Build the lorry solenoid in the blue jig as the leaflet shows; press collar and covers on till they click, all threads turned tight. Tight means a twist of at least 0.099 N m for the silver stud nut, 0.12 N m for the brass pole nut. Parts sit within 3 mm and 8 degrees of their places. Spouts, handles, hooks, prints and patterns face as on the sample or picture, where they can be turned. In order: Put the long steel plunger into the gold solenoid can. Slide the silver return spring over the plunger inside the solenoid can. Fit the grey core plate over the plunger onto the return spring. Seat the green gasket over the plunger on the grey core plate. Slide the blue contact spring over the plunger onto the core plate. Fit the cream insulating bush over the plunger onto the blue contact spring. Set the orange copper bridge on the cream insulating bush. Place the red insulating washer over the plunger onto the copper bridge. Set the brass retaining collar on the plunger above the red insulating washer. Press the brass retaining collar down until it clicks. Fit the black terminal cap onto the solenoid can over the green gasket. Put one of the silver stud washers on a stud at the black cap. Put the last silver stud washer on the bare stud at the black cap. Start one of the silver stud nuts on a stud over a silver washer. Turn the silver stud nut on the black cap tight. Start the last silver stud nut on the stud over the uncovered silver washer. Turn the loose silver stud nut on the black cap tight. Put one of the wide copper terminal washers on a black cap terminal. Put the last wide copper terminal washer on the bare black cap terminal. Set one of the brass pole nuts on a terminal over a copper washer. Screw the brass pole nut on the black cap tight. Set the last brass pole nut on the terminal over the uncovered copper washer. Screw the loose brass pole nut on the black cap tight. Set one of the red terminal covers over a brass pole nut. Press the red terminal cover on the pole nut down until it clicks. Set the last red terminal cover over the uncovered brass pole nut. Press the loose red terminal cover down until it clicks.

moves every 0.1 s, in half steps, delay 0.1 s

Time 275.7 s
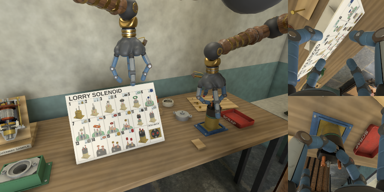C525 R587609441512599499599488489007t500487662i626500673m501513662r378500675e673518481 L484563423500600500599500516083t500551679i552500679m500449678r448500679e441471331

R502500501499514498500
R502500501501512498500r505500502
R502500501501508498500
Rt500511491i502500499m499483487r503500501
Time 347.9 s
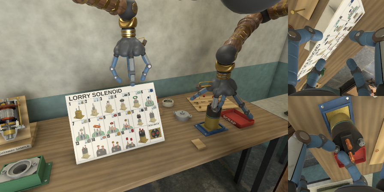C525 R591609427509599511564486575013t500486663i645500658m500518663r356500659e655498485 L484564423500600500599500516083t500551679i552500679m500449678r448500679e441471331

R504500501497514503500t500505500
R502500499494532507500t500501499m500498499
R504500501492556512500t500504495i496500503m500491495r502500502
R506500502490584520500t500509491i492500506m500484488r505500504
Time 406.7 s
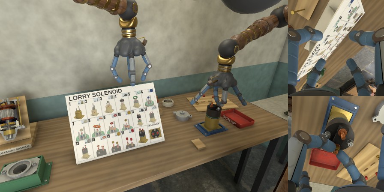C525 R594605436500600499529500596010t500485662i630500671m500515662r370500671e683509483 L484563424500600500599500516083t500551679i552500679m500449678r448500679e441471331

R502498499502566501500t500507495i497500502r503500502
R502500499500532500500t500504497i498500501m500494496r502500501
R502500499500494500500t500500499i500500501m499500500r500500501
R502498499502454501500t500499500m500501500
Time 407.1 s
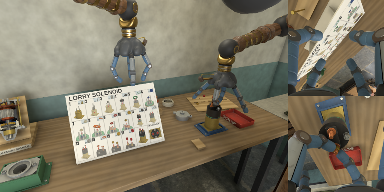C525 R594606436500600500563500577010t500485662i627500672m500515663r373500672e685515481 L484563424500600500599500516083t500551679i552500679m500449678r448500679e441471331

R502498499500420500500t500498500m500502500
R503500497500400500500t500498500m501502500
R502498499499394502500t500497500i502500499m501502500r499500499e473442513
R503498497500396500500m501502499
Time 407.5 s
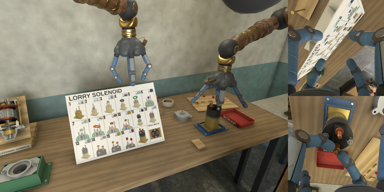C525 R594606436500600501506499600016t500483663i627500672m499518663r372500672e679502484 L484564424500600500599500516083t500551679i552500679m500449678r448500679e441471331

R503498497500396500500r497500498
R502498499498396499500i504500497r496500498
R502498501498398499500i508500494m500501500r487500490
R504500499500402500500i512500490m500500501r491500493e470448504
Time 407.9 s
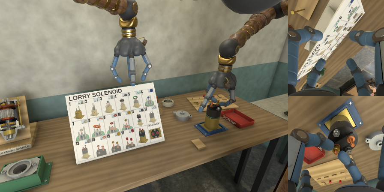C525 R594605435500600500433500574019t500481663i631500670m500519662r372500671e671488486 L484563424500600500599500516083t500551679i552500679m500449678r448500679e441471331

R504500499500410500500i510500492r490500492
R502498499500424500500t500502500i510500491m500498500r489500491
R504498499500458500500t500505500m500495500
R502500499500496500500
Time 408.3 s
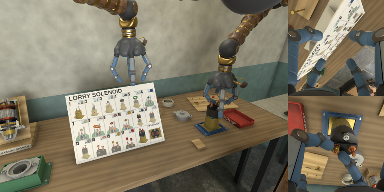C525 R594605435500600500402500522017t500482663i643500660m500519663r358500661e666480486 L484563424500600500599500516083t500551679i552500679m500449678r448500679e441471331

R502500499500530500500t500505500m500495500
R502500499500554500500t500501499i501500500m500498498e522536502
R502500499500578500500t500504497i498500502m499494495r504500503
R502500499500598500500t500506494i493500506m499489491r508500506
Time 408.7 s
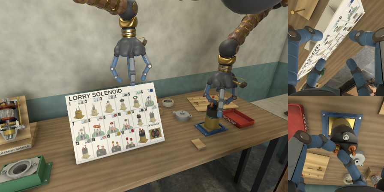C525 R594605435500600500412500547012t500485663i647500657m501516663r355500658e670486486 L484563424500600500599500516083t500551679i552500679m500449678r448500679e441471331

R502500499500604500500t500507494m499488491
R502500499500604500500t500507495i492500506r508500506e538564492
R502498499502604501500i492500506m500489493r508500506
R502498499502606501500i492500506r508500505
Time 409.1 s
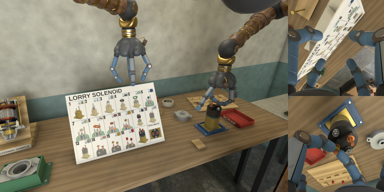C525 R594606435501600500471501596010t500486662i638500664m500515662r364500665e678500485 L484563424500600500599500516083t500551679i552500679m500449678r448500679e441471331

R502500499501604502500i492500505r508500505
R502500499499604502500i492500505m500489492r508500505e535568481
R502500499500588500500i492500505r508500504
R502498499500564500500i492500504m500489493r507500504
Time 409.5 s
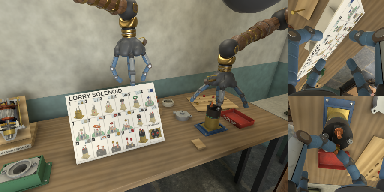C525 R594606436500600499548501588010t500486662i628500670m500515662r373500671e684513481 L484564424500600500599500516083t500551679i552500679m500449678r448500679e441471331

Rt500503498i499500501m500495497r501500500
R502500499502490501500t500500499i505500497m501500500r495500497
R502500499502450501500t500499500m500501500e485470510
R502498499500416500500t500498500m500502500r496500498
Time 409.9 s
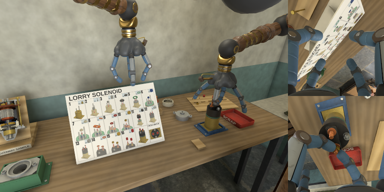C525 R594606436500600500556500583012t500485662i627500671m500516663r375500671e684512482 L484563424500600500599500516083t500551679i552500679m500449678r448500679e441471331

R503498497500398500500t500498500i501500499m500502500e472440517
R502498499500396500500t500498499m500502499
R503500497498396499500t500498499m500502499
R502500499498396499500t500499500
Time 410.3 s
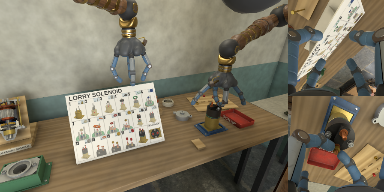C525 R594606435500600500485500599016t500482662i629500670m500518663r372500670e677498485 L484564424500600500599500516083t500551679i552500679m500449678r448500679e441471331

R504498499500396500500i503500498r497500498e469442508
R504498499500396500500t500499501i508500495r491500495
R502498499500398500500i510500493m500500501r487500492
R502498499500408500500i510500493r488500491
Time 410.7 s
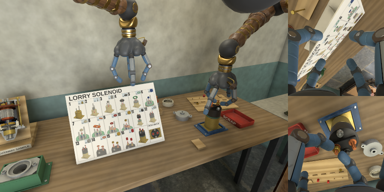C525 R594606435500600500419500558019t500481662i634500667m500520662r366500667e669485486 L484563424500600500599500516083t500551679i552500679m500449678r448500679e441471331

R502498499498428499500i509500493r492500493
R504500499498462499500i507500495r496500496
Ri505500496r497500498
hold
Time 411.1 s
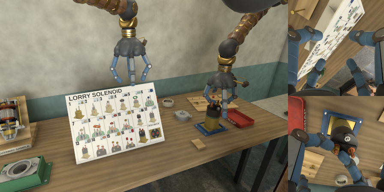C525 R594606435500600500402500518019t500481663i645500659m500520663r360500663e665479486 L484564424500600500599500516083t500551679i552500679m500449678r448500679e441471331

R502498499r495500496
Rt500504500m500496500r496500496
R501500498500506500500t500505500m500495500
R501500498500516500500m500495500r498500498e512518501
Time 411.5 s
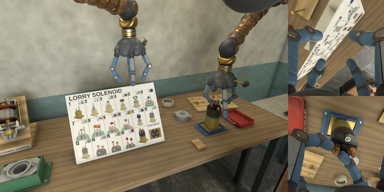C525 R594606435500600500402500519016t500483663i643500660m500518663r357500660e666480486 L484563424500600500599500516083t500551679i552500679m500449678r448500679e441471331

R502500499500534500500t500501500m500499499
R502500499502558501500t500503497i501500499m500495496r497500498
R502500499502582501500t500505495i497500502m500491492r502500501
R502500499500598500500t500507494i493500505m500488491r507500505
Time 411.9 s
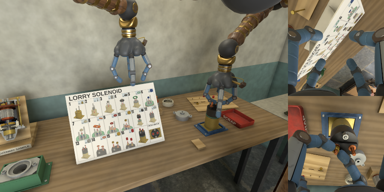C525 R594606435500600500414500551012t500485662i643500661m500516663r357500660e670487486 L484563424500600500599500516083t500551679i552500679m500449678r448500679e441471331

R502498499500604500500i492500506r508500506
R502498499502604501500t500506496i495500504m499489493r508500506e538564492
R502498499502604501500i498500501r508500505
R502498499500604500500r508500505
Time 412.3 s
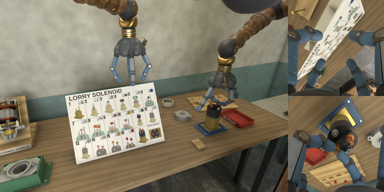C525 R594606436501600500475500597010t500485662i630500670m500515662r365500667e678500485 L484563424500600500599500516083t500551679i552500679m500449678r448500679e441471331

R502500499500604500500t500507496i499500500r508500505
R502498499502602501500i495500503r508500505e530568482
R502498499502584501500i493500504m500489493r508500505
R502500499502558501500t500506496m500491494r507500503
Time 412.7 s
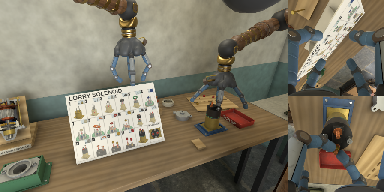C525 R594606436500600500550500587010t500486662i628500671m499515662r375500672e684514481 L484564424500600500599500516083t500551679i552500679m500449678r448500679e441471331

R502500499502520501500t500502498i501500500m500496497r500500499
R502498499500482500500t500499500i505500497m500500499r495500497
R503498497500442500500m500501500
R503500497499412502500t500498500i504500497m500502500
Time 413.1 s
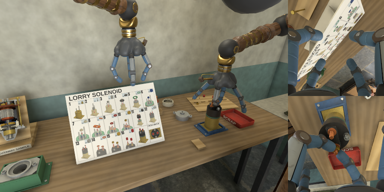C525 R594606436501600500554500584012t500484663i628500672m499516663r376500672e683511482 L484563424500600500599500516083t500551679i552500679m500449678r448500679e441471331

R502500499499398502500t500497500i505500496m501502500e475440516
R502498499500396500500i506500496m501502499
R502498499500396500500
R502498499500396500500
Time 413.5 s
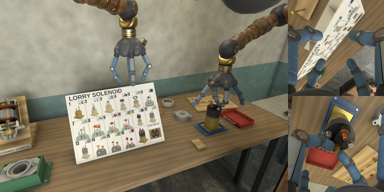C525 R594606435500600500481500598017t500482663i626500673m500519662r374500672e677497485 L484564424500600500599500516083t500551679i552500679m500449678r448500679e441471331

R502498499500394500500i508500495r493500496e467442507
R504498499498394499500t500499500i516500488m500501501r488500492
R504500499498402499500r486500490
R504500499500412500500i510500492r488500491
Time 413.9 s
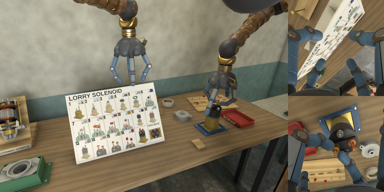C525 R594606435500600500416500555018t500481663i634500667m500519662r366500667e669485486 L484563424500600500599500516083t500551679i552500679m500449678r448500679e441471331

R502498499500436500500t500505500i509500492m500496500r490500492
R502498499500474500500t500505500m500495500
R502500499500510500500t500505500
R502500499500540500500t500500499m500499500e518528501
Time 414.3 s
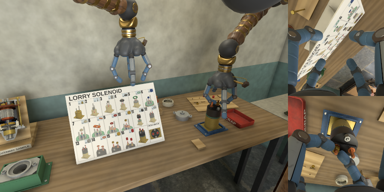C525 R594606435500600500402500522013t500484663i641500662m500517663r355500658e666480486 L484564424500600500599500516083t500551679i552500679m500449678r448500679e441471331

R502500499500564500500t500502497i503500497m500496496r502500502
R502500499500586500500t500505496i499500500m500491493r507500506
R502500499500600500500t500508495i495500504m500488491
R502500499502606501500t500507496i494500505m499489492r508500506e539564495
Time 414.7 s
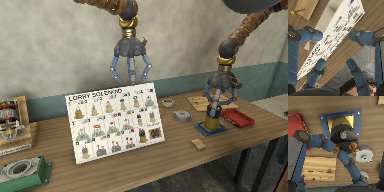C525 R594606435501600500427501569011t500485662i638500664m500516662r358500661e672490486 L484563424500600500599500516083t500551679i552500679m500449678r448500679e441471331

R502498499502606501500i495500504r508500506
R502498499500604500500i496500503r508500506
R502500499500604500500m500489493r508500505e533564487
R502500499502604501500i497500502r508500505
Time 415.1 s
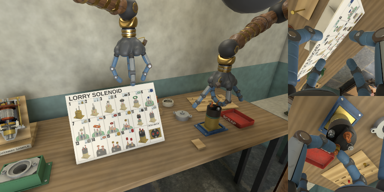C525 R594606435501600499499501600010t500486662i632500669m500515662r367500668e680504484 L484563424500600500599500516083t500551679i552500679m500449678r448500679e441471331

R502500499502600501500r508500505
R502500499500580500500r508500505
R502500499500552500500t500505496m500492494r505500503e516538488
R502500499502512501500t500502499m500497498r499500499
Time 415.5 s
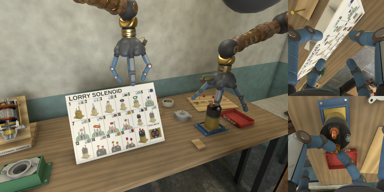C525 R594606436500600499561500579010t500486662i629500671m500515662r376500674e685515481 L484563424500600500599500516083t500551679i552500679m500449678r448500679e441471331

R502498499502474501500t500499500m500501500r495500497
R503498497500436500500t500499500
R503500497500408500500t500498500m501502500
R502500499499396502500t500497500m501502500e473440515
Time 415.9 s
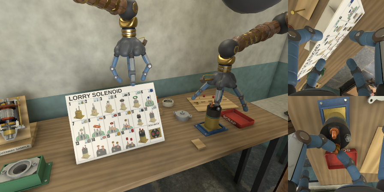C525 R594606435501600500536500593013t500484662i629500671m499517663r373500671e681507483 L484563424500600500599500516083t500551679i552500679m500449678r448500679e441471331

R502498499499394502500
R502498499500394500500m501501499
R504498499500396500500m500501499e466438509
R502498499498396499500i506500495r493500495
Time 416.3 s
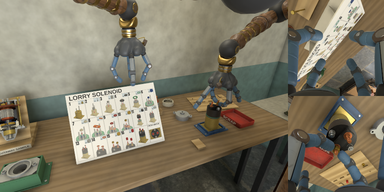C525 R594606435500600501458499591017t500482662i629500671m500519662r372500671e674493486 L484563424500600500599500516083t500551679i552500679m500449678r448500679e441471331

R504500499498396499500t500499500i510500493r488500491
R502498499500404500500i513500490m500500501r486500490e470448504
R502498499500414500500t500500501i513500490m500501501r487500490
R504500499500444500500t500504501m500496501
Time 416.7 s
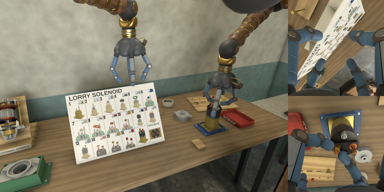C525 R594606435500600500407500537019t500481662i640500663m500520662r360500662e667482486 L484563424500600500599500516083t500551679i552500679m500449678r448500679e441471331

R502500499500482500500m500495500
R502498499500516500500t500505500m500495500
R502500499500544500500m500500499
R502500499500570500500t500503497i500500499m500495496r501500501
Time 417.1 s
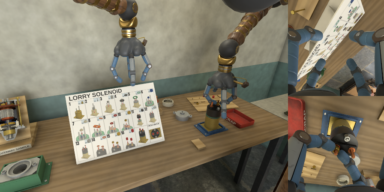C525 R594606435500600500405500530013t500485664i644500659m500517664r355500658e667482486 L484564424500600500599500516083t500551679i552500679m500449678r448500679e441471331

R502500499500590500500t500505495i497500503m499490493r507500506e536556498
R502500499500602500500t500507493i493500506m499487491
R502498499502604501500i492500506r508500506
R502498499502604501500t500507495i491500507r508500506
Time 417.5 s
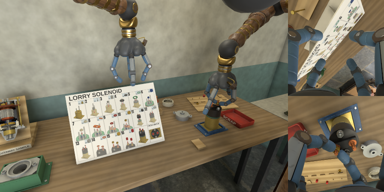C525 R594606435500600500446501584010t500486662i640500663m500516662r360500663e675495486 L484563424500600500599500516083t500551679i552500679m500449678r448500679e441471331

R502498499500604500500i493500505r508500506e536562490
R502498499500604500500i493500505r508500505
R502498499502604501500i496500502r508500505e534566485
R502498499502598501500i497500502r508500505
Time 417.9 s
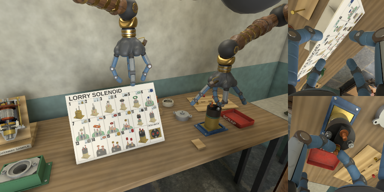C525 R594606435501600500522500597010t500486662i630500670m500515662r370500669e682509483 L484563424500600500599500516083t500551679i552500679m500449678r448500679e441471331

R504498499500576500500i498500501r508500505
R502498499500544500500t500505496m500493495r504500502
R502498499502504501500t500501499i499500500m500498499r498500498
R503498497501466502500t500499500i501500499m500501500r494500497
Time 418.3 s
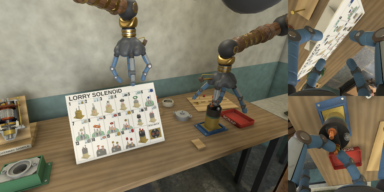C525 R594606436501600500564500577010t500486663i627500672m500515662r377500674e685515481 L484563424500600500599500516083t500551679i552500679m500449678r448500679e441471331

R503498497499428502500t500499500m500502500r495500497e486458513
R503498497500404500500t500498499m500502499
R502498499500396500500t500497499i501500500m500502499
R502500499500396500500e468434516
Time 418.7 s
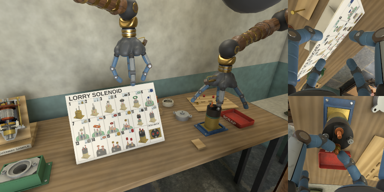C525 R594606435500600500513500599015t500483662i628500671m500518663r372500671e679503484 L484563424500600500599500516083t500551679i552500679m500449678r448500679e441471331

R502500499500396500500m501501500
R504498499500396500500t500500501e469444508
R502498499500394500500t500499500i502500498r496500498
R503498497498396499500t500499501i508500494r490500493
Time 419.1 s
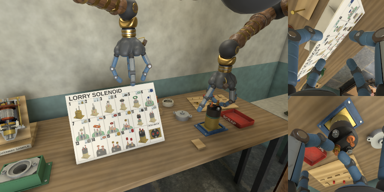C525 R594606435500600500438500578018t500482662i629500671m500519662r372500670e672490486 L484563424500600500599500516083t500551679i552500679m500449678r448500679e441471331

R504498499498406499500i509500493r488500492
R502498499500418500500i510500493
R502500499500448500500i507500494r494500496
R502498499500480500500i506500496r497500497
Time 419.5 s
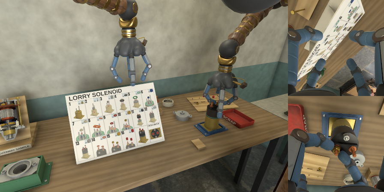C525 R594606435500600500403500522019t500481663i639500664m501520662r360500662e665480486 L484564424500600500599500516083t500551679i552500679m500449678r448500679e441471331

Ri505500496r497500497
Rr497500497
Ri503500498r497500497
Ri501500499r494500495
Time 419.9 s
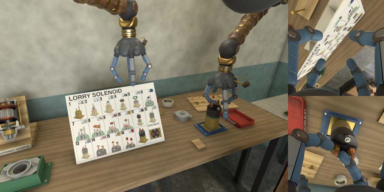C525 R594606435500600500402500519019t500481663i645500659m500520662r360500663e665479486 L484563424500600500599500516083t500551679i552500679m500449678r448500679e441471331

R502500499500502500500t500505500i501500499m500496501
R502500501500506500500
R500498500500516500500t500505500m500495500r497500497
R501498498500536500500m499500500e516528501
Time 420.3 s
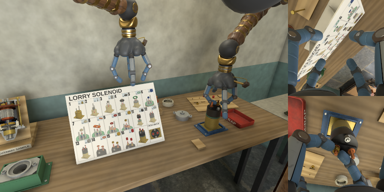C525 R594606435500600500403500522013t500484663i644500659m501517664r355500659e666480486 L484564424500600500599500516083t500551679i552500679m500449678r448500679e441471331

R502500499500560500500t500503497i501500499m499496496
R502500501500584500500t500506495i497500502m499491493r502500502
R502500501502598501500t500508493i493500506m500487491r505500504
R501498498502604501500i491500507m499488492r508500506
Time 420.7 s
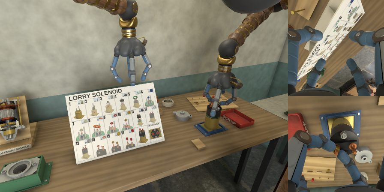C525 R594606435501600500426501568011t500485663i641500662m501516662r358500662e672490486 L484563424500600500599500516083t500551679i552500679m500449678r448500679e441471331

R502498499500606500500i493500505r509500507e538562492
R502498499500604500500t500507495i494500504r508500506
R502498499502604501500i494500504r508500505
R502498499502604501500i493500504r504500503e534566485
